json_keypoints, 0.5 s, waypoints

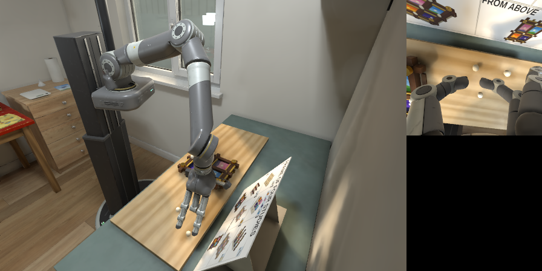R 525 -364 80, -1 0 -100, -25 -97 0, 21, tips 0 -23 158, 30 119 162, 0 21 160, -30 122 160. Base. Camera 622 -885 729, -15 83 -54, 98 19 1
{"arm": {"points": [525.5, -364.4, 200.1, 529.9, -344.3, 80.1, 519.7, -383.8, 80.1], "thumb": [0.0, -23.4, 157.8], "index": [30.3, 119.4, 161.7], "middle": [0.0, 20.8, 159.8], "ring": [-30.3, 121.6, 159.8]}, "base": [0.0, 0.0, 0.000]}

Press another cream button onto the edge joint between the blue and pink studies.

{"arm": {"points": [527.9, -371.3, 194.4, 532.4, -351.0, 74.4, 523.6, -391.7, 74.4], "thumb": [0.0, -23.7, 157.8], "index": [30.3, 120.6, 160.0], "middle": [0.0, 20.7, 159.7], "ring": [-30.3, 124.2, 157.2]}}
